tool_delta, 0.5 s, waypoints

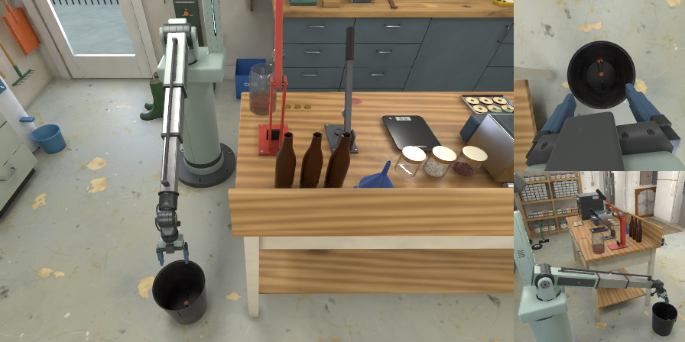R -356 1160 582, 0 94 -34, -99 -3 -11, 94. Camera 1588, 0 72 69, 100 0 0

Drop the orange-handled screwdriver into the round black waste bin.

done
